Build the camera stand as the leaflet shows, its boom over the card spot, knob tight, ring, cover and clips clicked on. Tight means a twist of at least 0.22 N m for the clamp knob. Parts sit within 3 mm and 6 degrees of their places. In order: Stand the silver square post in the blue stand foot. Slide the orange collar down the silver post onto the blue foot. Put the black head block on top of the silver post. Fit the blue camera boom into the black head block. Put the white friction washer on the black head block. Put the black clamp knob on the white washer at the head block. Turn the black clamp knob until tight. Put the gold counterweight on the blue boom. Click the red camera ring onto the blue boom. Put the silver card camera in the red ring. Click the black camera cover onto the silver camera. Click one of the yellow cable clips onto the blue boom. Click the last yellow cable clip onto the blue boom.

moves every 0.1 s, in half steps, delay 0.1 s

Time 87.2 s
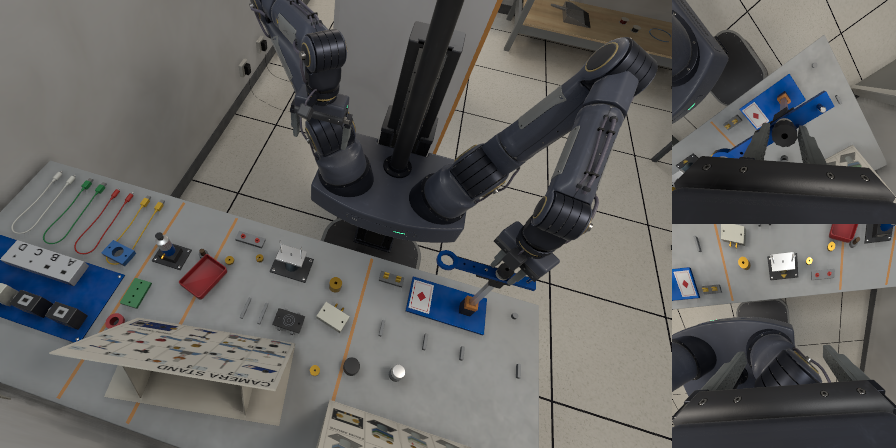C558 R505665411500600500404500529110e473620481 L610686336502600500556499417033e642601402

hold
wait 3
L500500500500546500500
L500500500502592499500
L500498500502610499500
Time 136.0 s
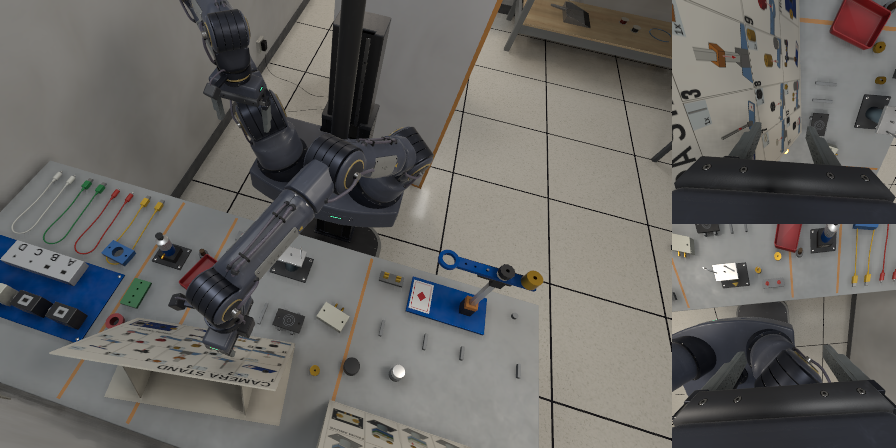C558 R450665424500600500404500529110e418620495 L457704305500600500529500596064e504632367

B504427501
B504426501
B504426500
L501498502 B504428500
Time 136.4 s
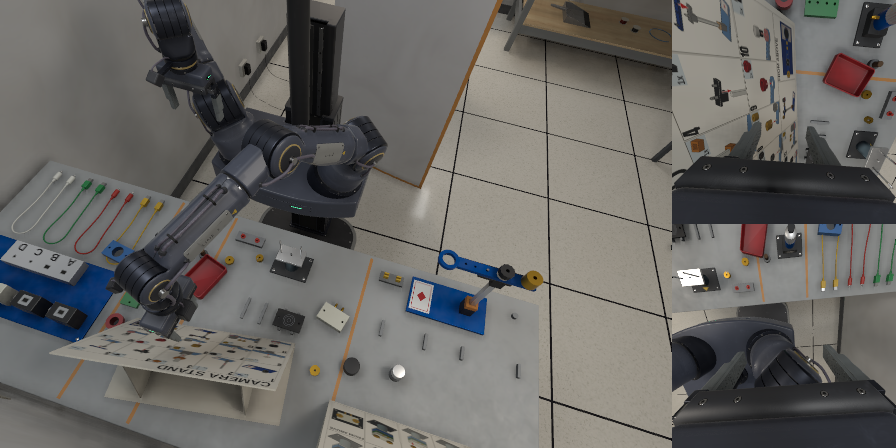C558 R425665431500600500404500529110e396620500 L432703311500600500529500596064e482632372

B504430501
B504435501
B504440500
B504445500
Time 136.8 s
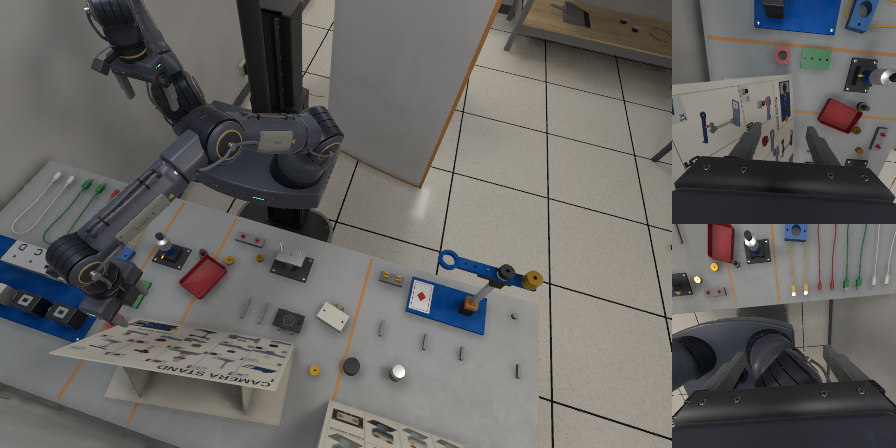C558 R397665437500600500404500529110e368620506 L404703318500600500529500596064e454632379

B503451500
B502458501
B502466501
B501474500
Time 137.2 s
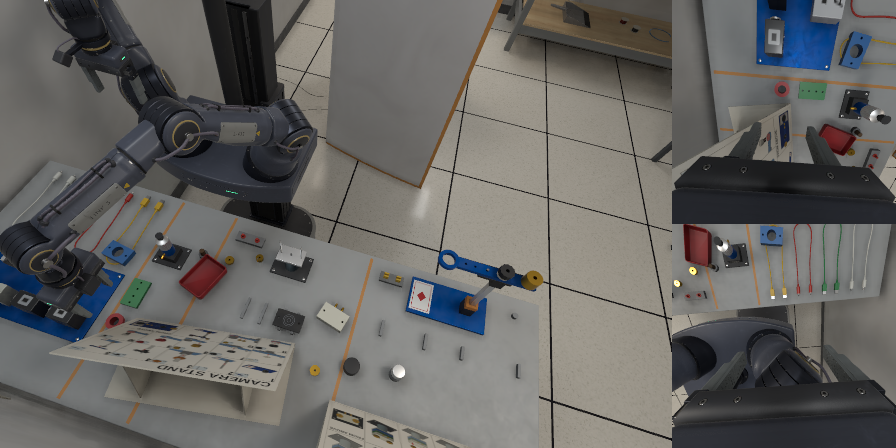C558 R378665442500600500404501529110e348620511 L385703322500600500529500596064e434632384

B501481500
B500489500
hold
hold
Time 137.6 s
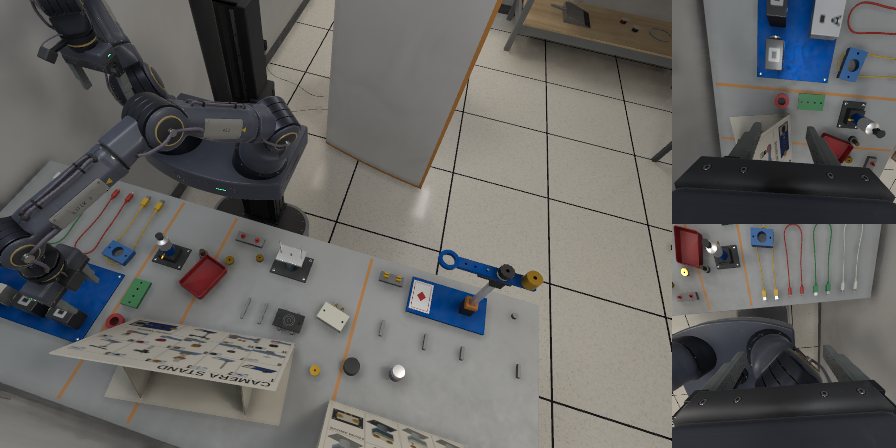C558 R371665443500600500404501529110e339619513 L378703324500600500529500596064e426632386

hold
hold
hold
hold
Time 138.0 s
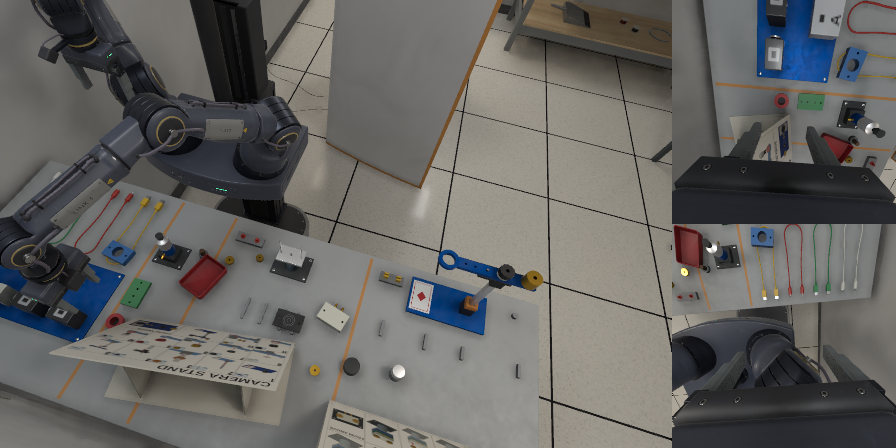C558 R372665443500600500404500529110e339620513 L379703324500600500529500596064e426632386

hold
L503520501
L500546500
L499578498
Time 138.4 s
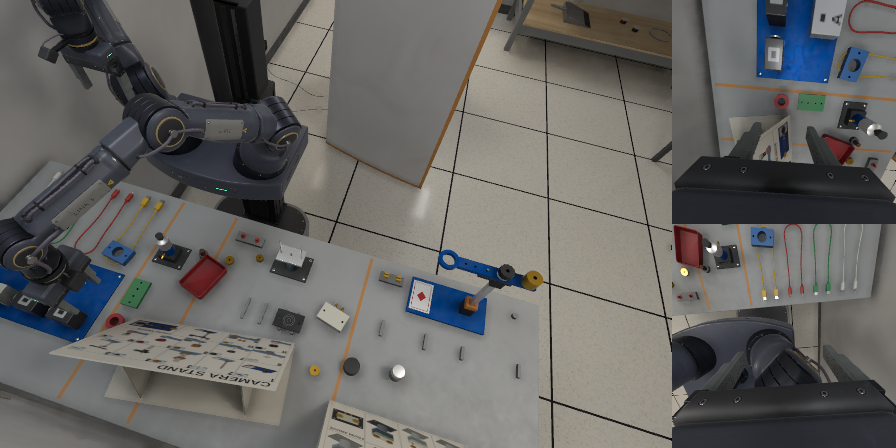C558 R372665443500600500404500529110e339620513 L378708324500600500529500596064e425634385

L498596496
L498598496
L498584496
L499564498
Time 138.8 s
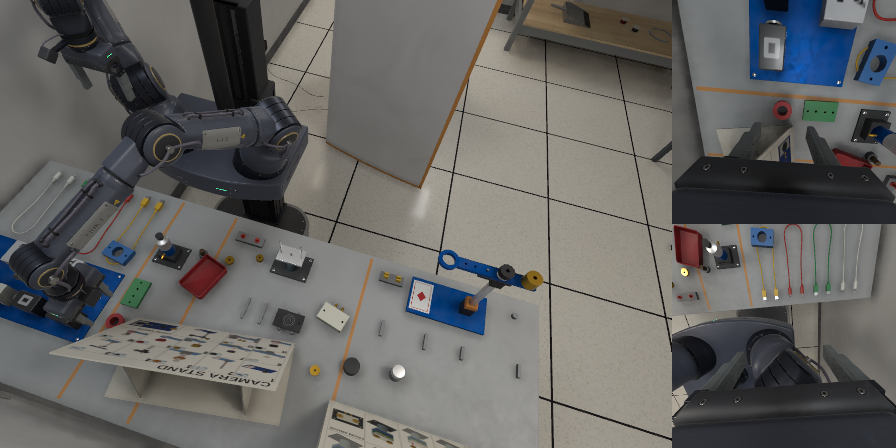C558 R372665443500600500404500529110e339620513 L378726323501600500529500596064e423640383

L500542500
L502518499
hold
hold
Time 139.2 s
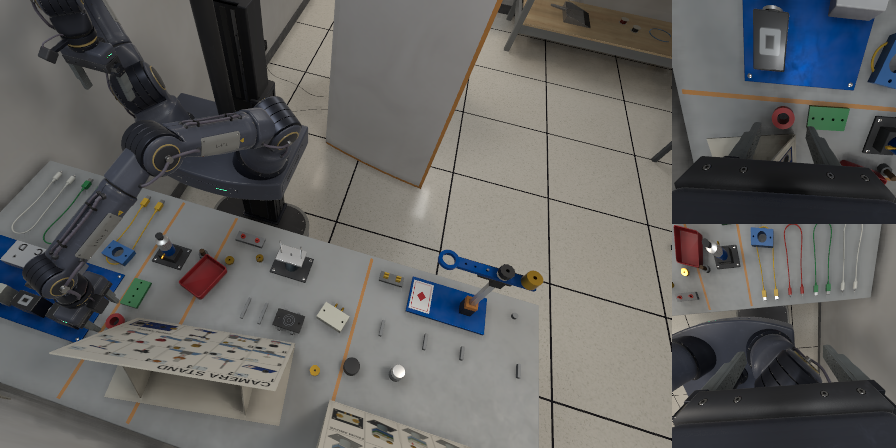C558 R372665443500600500404500529110e339620513 L378733323500600500529500596064e421645381

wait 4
L503512501
L503528501
L503542501
L502544499501500502500
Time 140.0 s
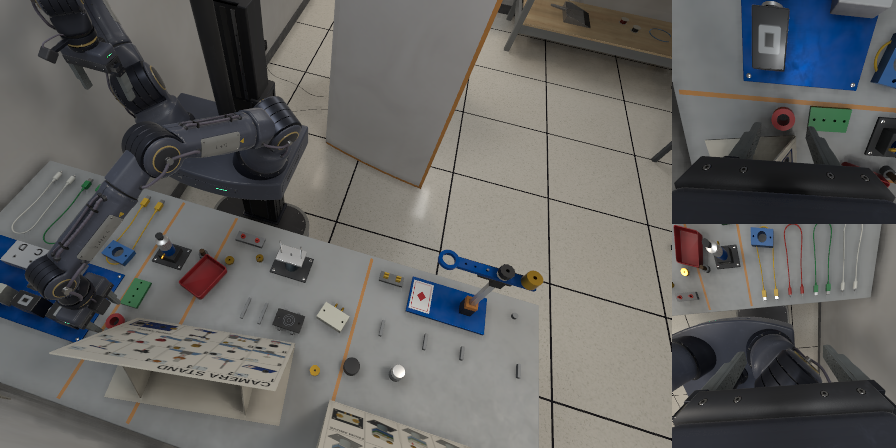C558 R372665443500600500404500529110e339620513 L378736323500600500529500596064e421647380

L503540501
L503530501
L501524502
L500518500
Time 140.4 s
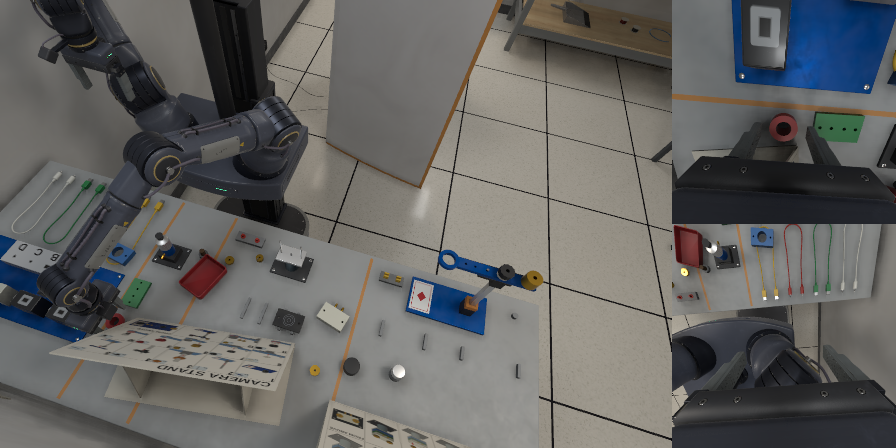C558 R372665443500600500404500529110e339620513 L378745322500600500529500596064e420652378

hold
hold
hold
L503498501500500500460
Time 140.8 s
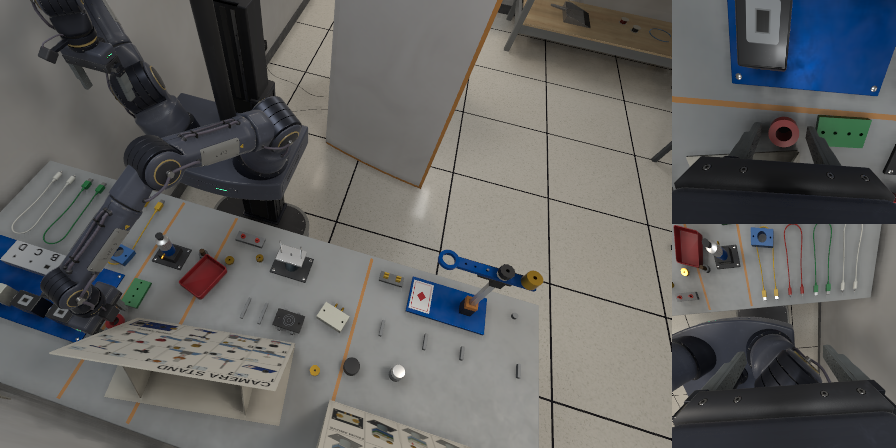C558 R372665443500600500404500529110e339620513 L377747322500600500529500596064e420653378

L503498501500500500460
L503498501500500500460
L503498501500500500460
L503498501500500500460
L503500501500500500490
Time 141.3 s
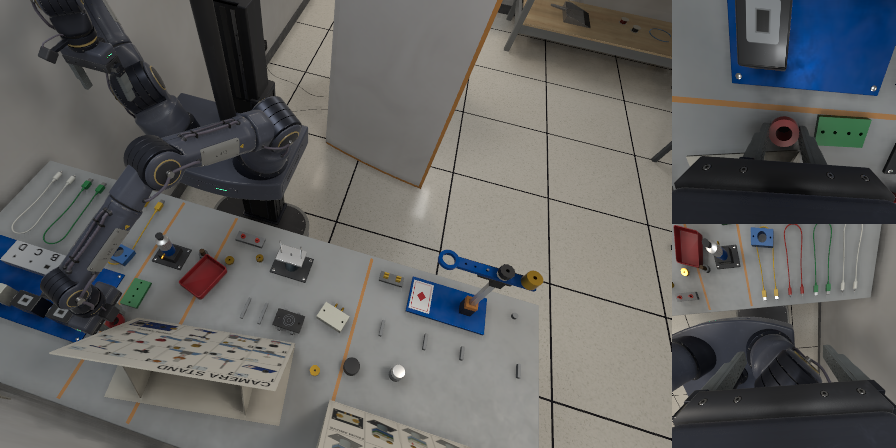C558 R372665443500600500404500529110e339620513 L378747322500600500529500596040e420653378

L503500501500500500490
L501498502500500500490
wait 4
L503482501498500501506e497488508
L503462503e498476512
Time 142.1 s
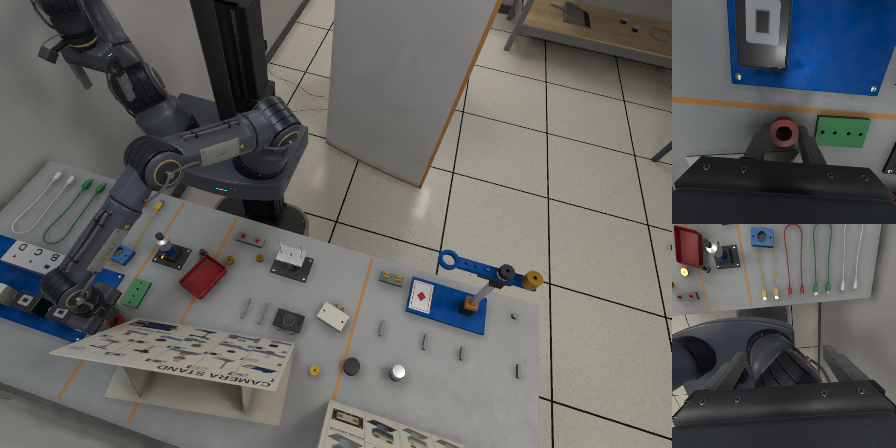C558 R372665443500600500404500529110e339620513 L377747322500600500529500596040e420652379

L501448513e501462517
L506442524
L517432539
L535422550
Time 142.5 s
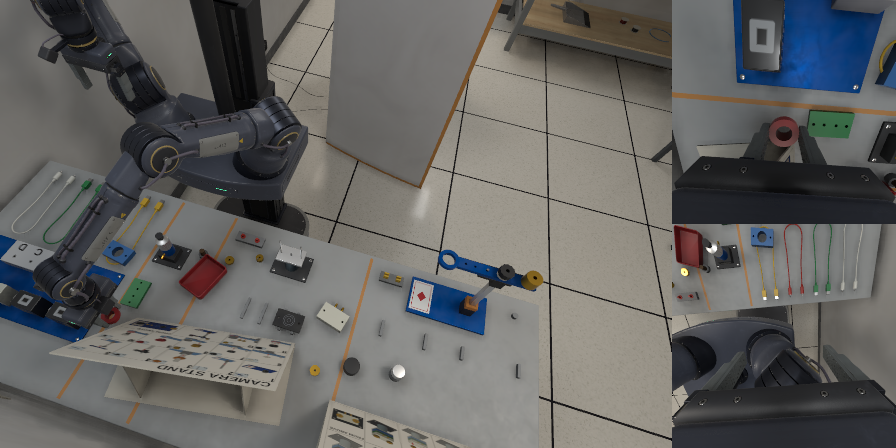C558 R372665443500600500404500529110e339620513 L378736326500600499529501596040e421641384

L556420550
L574426545502500499500
L588434538
L595442533
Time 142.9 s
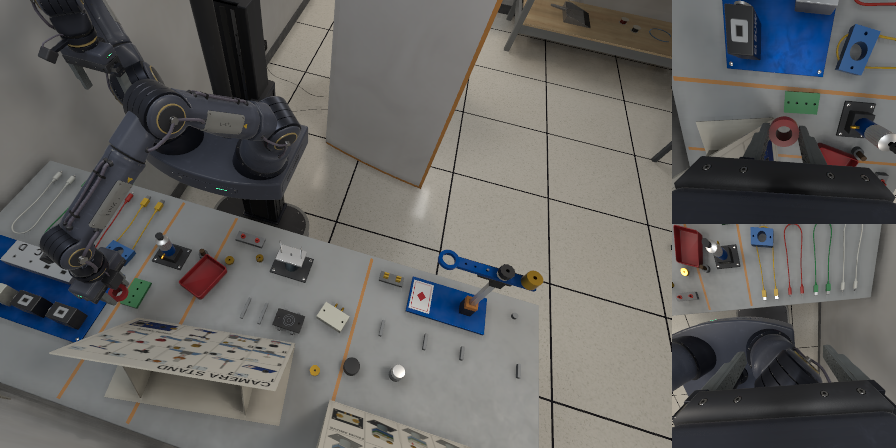C558 R372665443500600500404500529110e339620513 L388722334499600499529501596040e428625390

L600448529e562436534
L602454524
L606458520
L610460518
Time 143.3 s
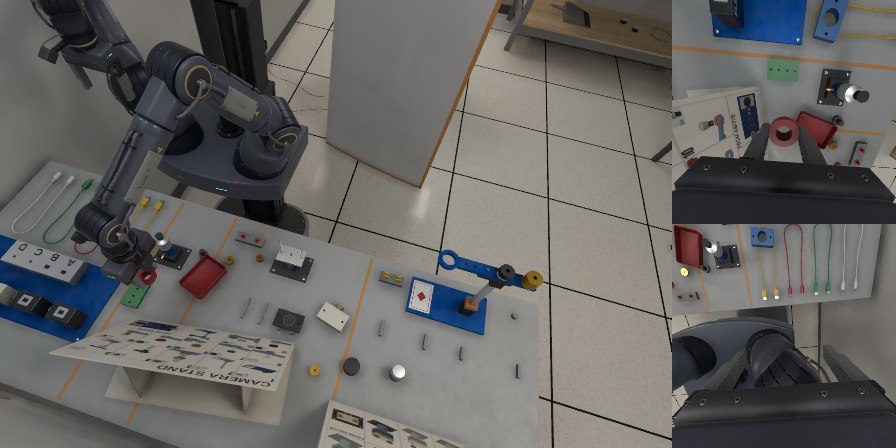C558 R372665443500600500404500529110e339620513 L407711340499600500529501596040e442611397

L611462516
L610464514
L611468511e569472529
L609470510
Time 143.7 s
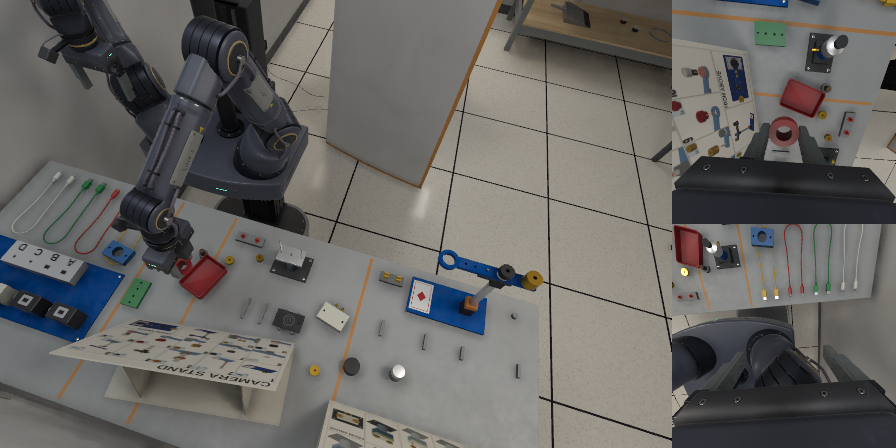C558 R372665443500600500404500529110e339620513 L433703344499600500529500596040e462601404

L611470509
L612470508
L611474509
L610474507
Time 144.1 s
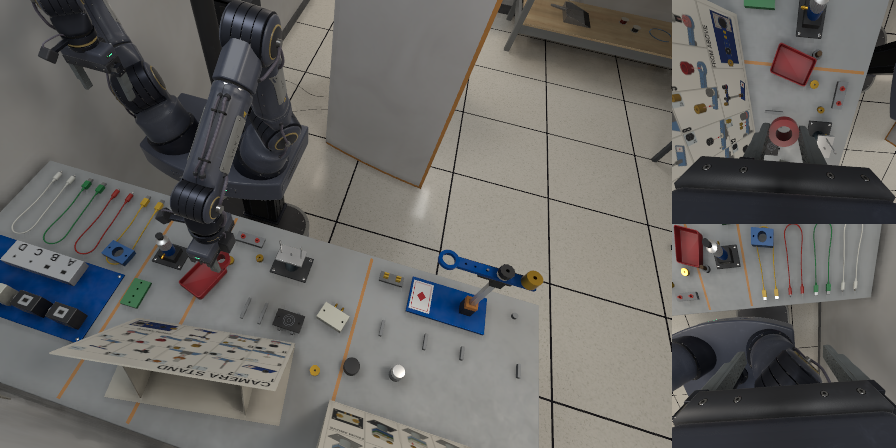C558 R372665443500600500404500529110e339620513 L453697345499600500529500596040e474598409

L612474508
L610474507
L610474507
L612472507
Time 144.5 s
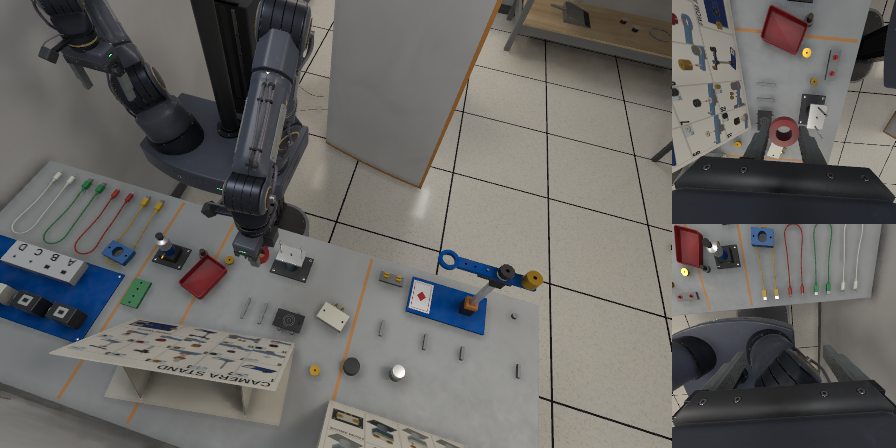C558 R372665443500600500404500529110e339620513 L476692347500600500529500596040e487597415

L610474507
L608472508499498498500
L611472509
L606470509
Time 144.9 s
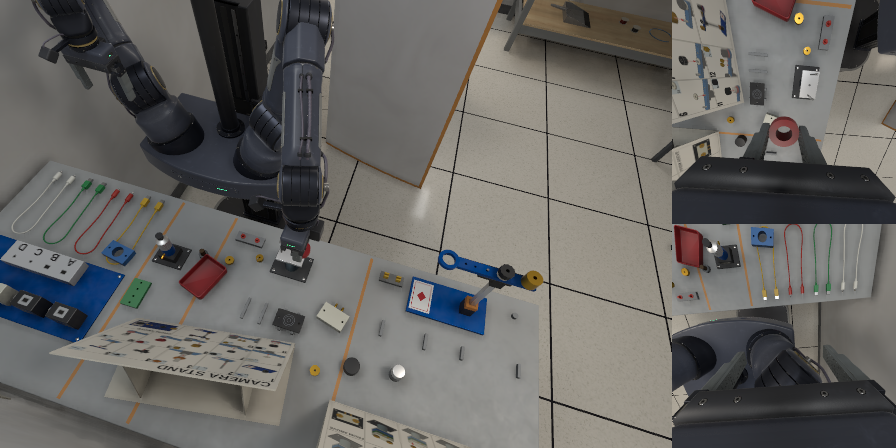C558 R372665443500600500404500529110e339620513 L502686348500600500528500596040e497598421

L607468511
L603466512e500500496
L591468515
L578468514
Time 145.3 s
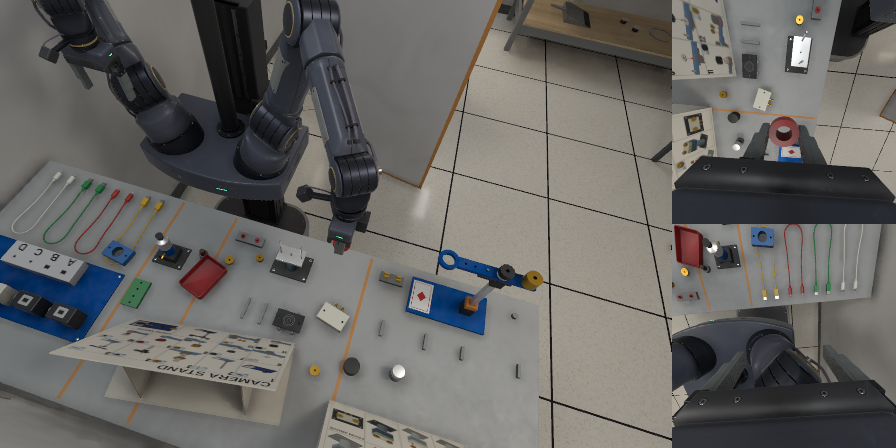C558 R372665443500600500404500529110e339620513 L521680350500600500528500596040e498598421

L558476512
L539482509
L519490505
hold
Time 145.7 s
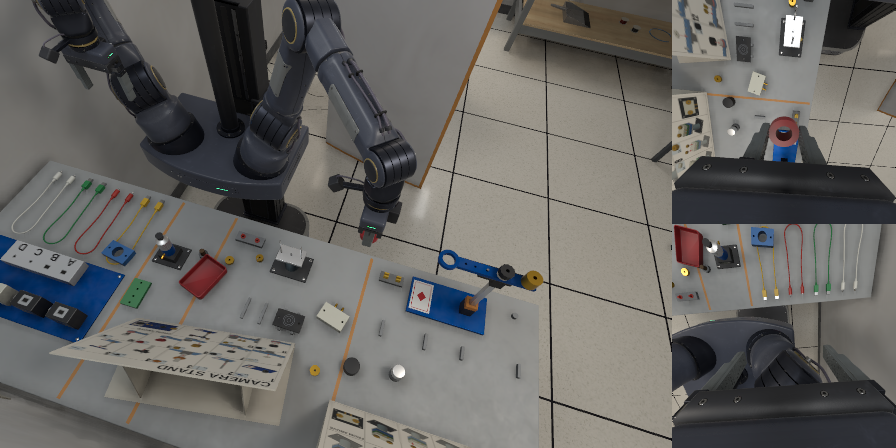C558 R372665443500600500404500529110e339620513 L534675352500600500528500596040e498598420

hold
hold
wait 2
L496500502
hold
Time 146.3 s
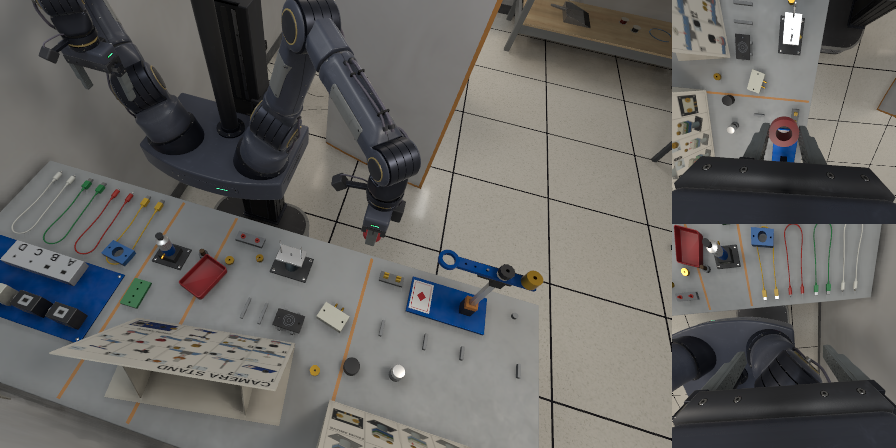C558 R372665443500600500404500529110e339620513 L535675352500600500528500596040e498598419

hold
hold
B499503500
B498513499
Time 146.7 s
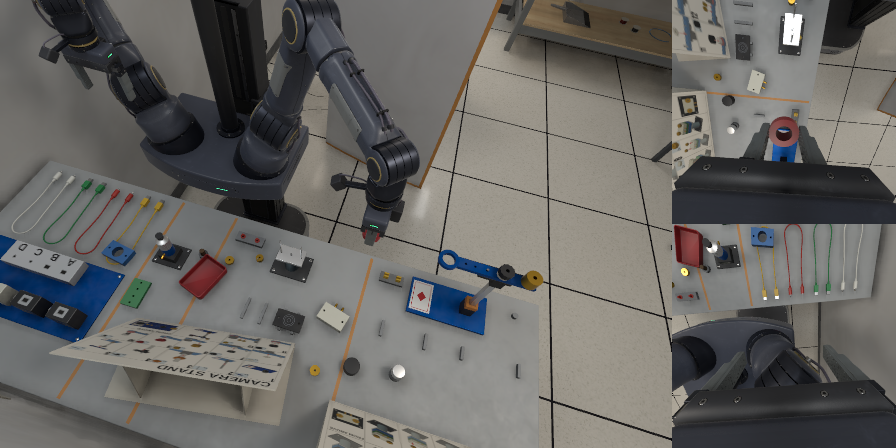C558 R372665443500600500404500529110e339620513 L535675353500600500528500596040e498598420

B495528499
B493542499
B491553498
B491558498
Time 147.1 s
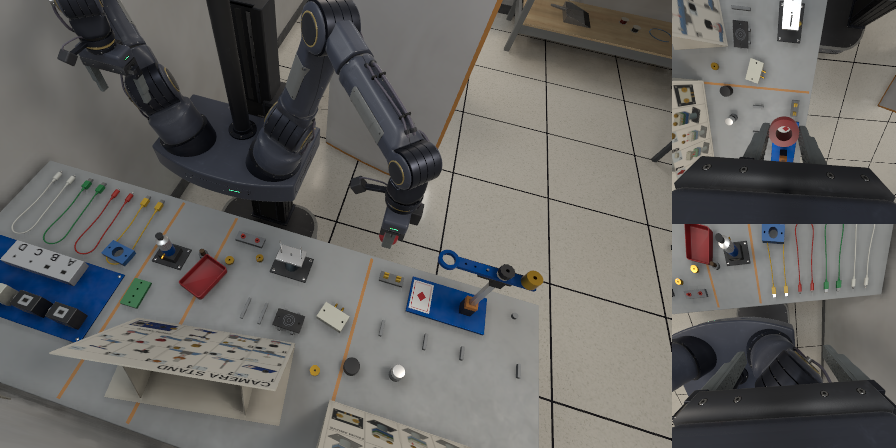C558 R388665441500600500404500529110e356619511 L550675350500600500528500596040e514598417

B490559498
B490558498
B491552498
B494540498
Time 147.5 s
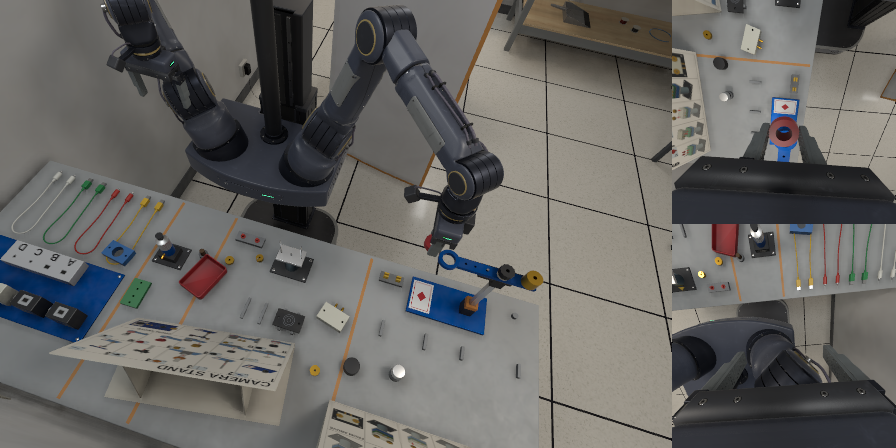C558 R410665439500600500405500530110e375620510 L571675347500600500529500596040e532598415

B496527499
B498514499
hold
hold
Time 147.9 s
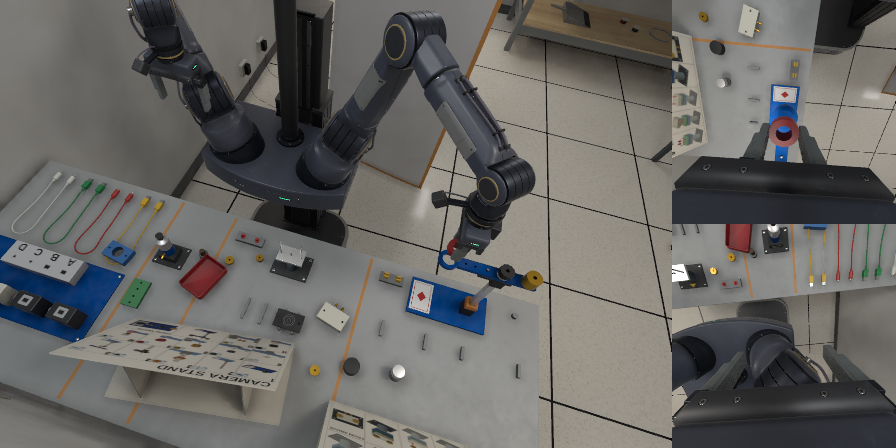C558 R419665438500600500405500530110e388620508 L581675345500600500529500596040e545598413

hold
hold
hold
hold
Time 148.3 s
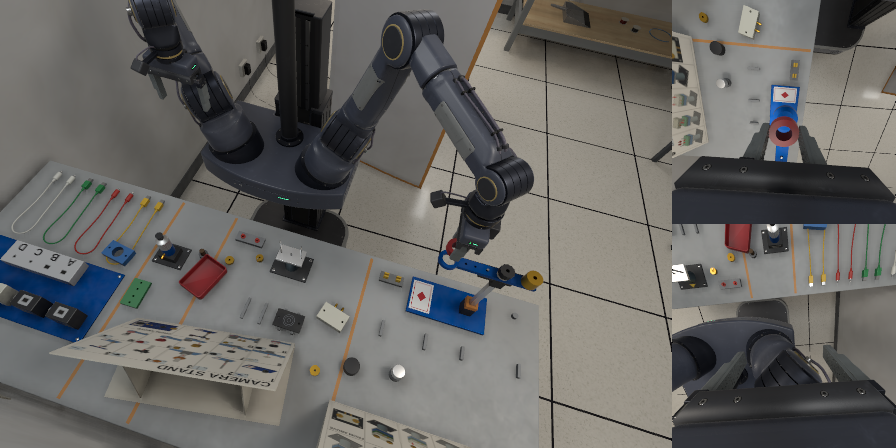C558 R419665438500600500405500530110e387620508 L580675345500600500529500596040e545598412

hold
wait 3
L501510502501500508500
L503522501505500517500
L503528503507500521500
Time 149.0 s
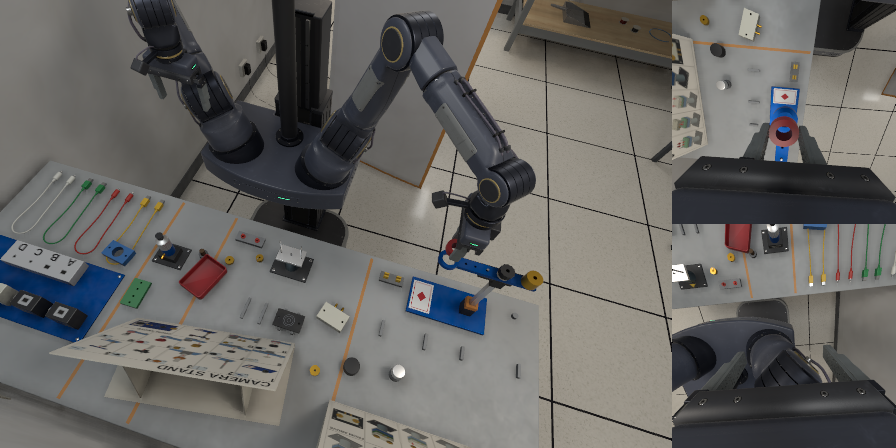C558 R419665438500600500405500530110e387620508 L580676345496600501529501596040e544598411

L503528503507500521500
L502526504504498515500
L501522502
L501516502501500502500
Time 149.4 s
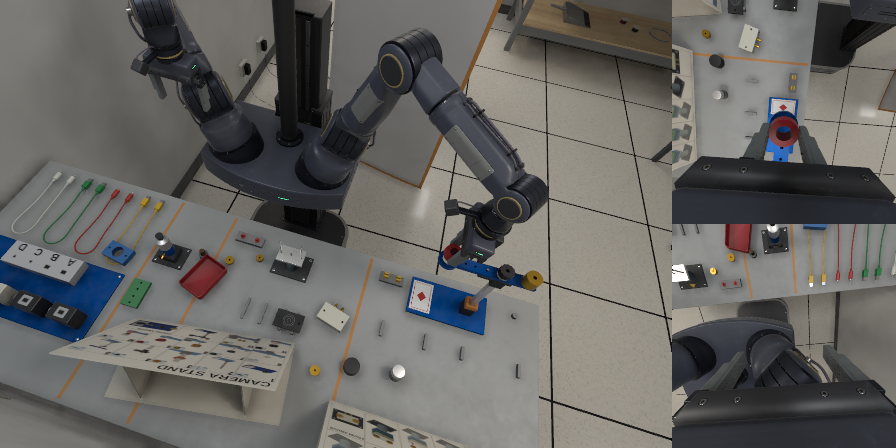C558 R419665438500600500405500530110e387620508 L581682345484599505528500596040e543601401

L503510501
L502506499498500496500
L500504500496500491500
L499502503496500485500
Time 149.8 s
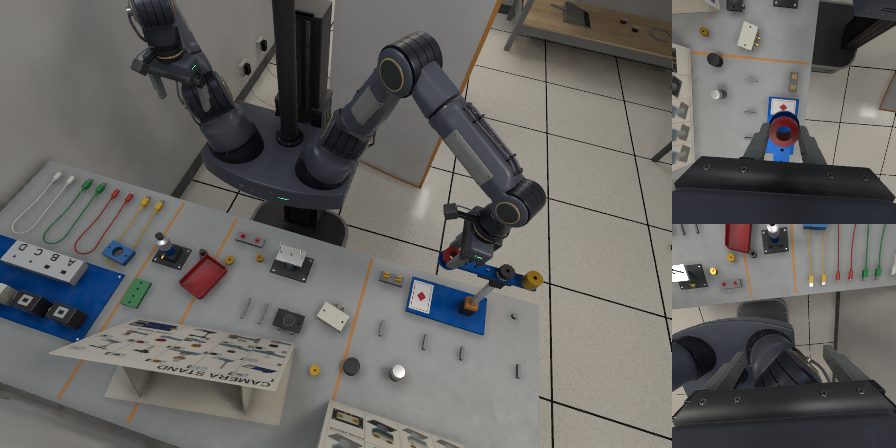C558 R419665438500600500405500530110e387620508 L582685345485599504529500596040e543602399

L497502503494500481500
L498502501496500485500
L498504501495500489500
L500502500498500494500
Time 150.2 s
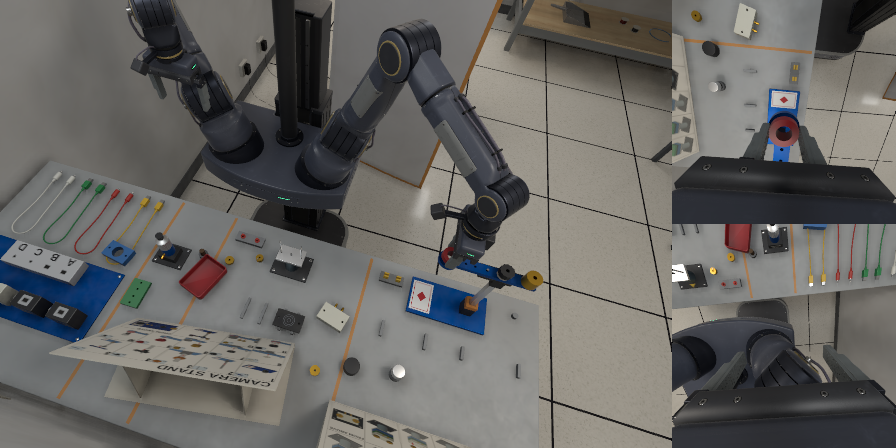C558 R419665438500600500405500530110e387620508 L581685345496600501529500596040e543600405

hold
hold
hold
L499506503499500498500
L497510503
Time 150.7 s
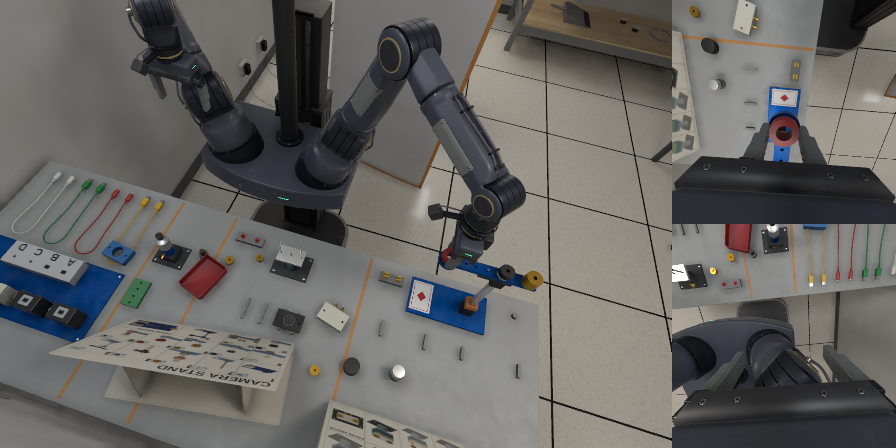C558 R419665438500600500405500530110e387620508 L581686345498600500529500596040e543599406

L497512503498500496500
L498510501499500494500
L498510501499500494500
L498512501498500494500
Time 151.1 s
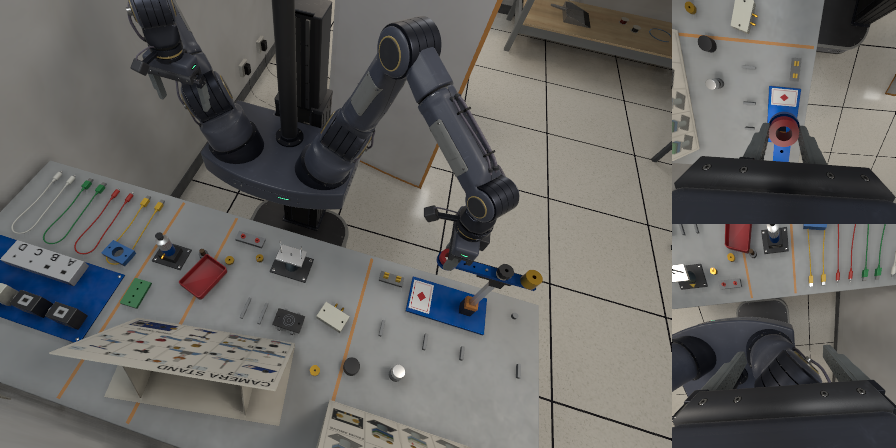C558 R419665438500600500405500530110e387620508 L581688345501600500529500596040e543599407

L499512503498500494500
L499512503
hold
hold
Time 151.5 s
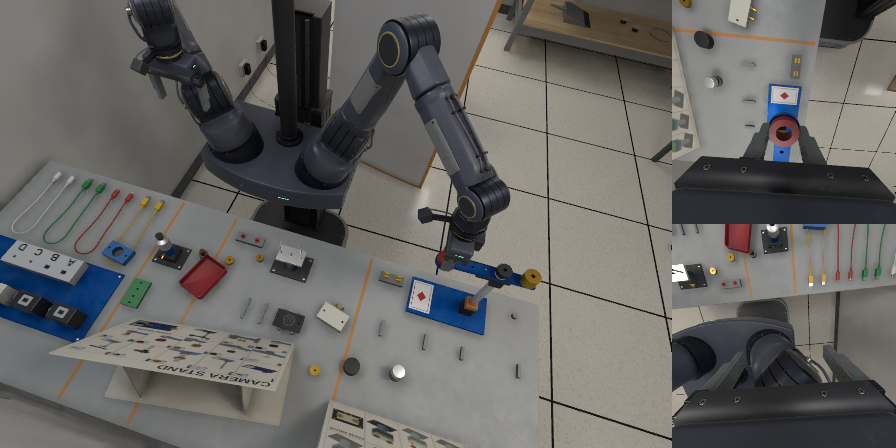C558 R419665438500600500405500530110e387620508 L580689346504600498529500596040e543599408

L503502501501500502500
L504498500502500504500
L504492500502500506500
L504490500503500507500
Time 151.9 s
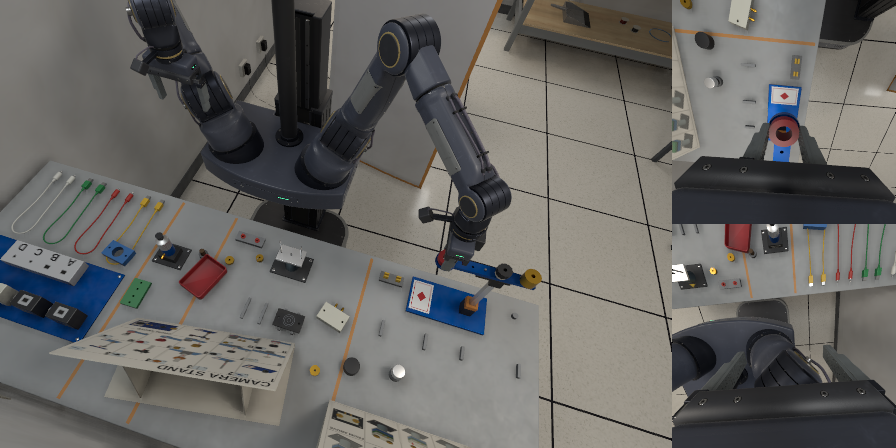C558 R419665438500600500405500530110e387620508 L580689346503600499529500596040e543599408

L504492498
hold
hold
hold
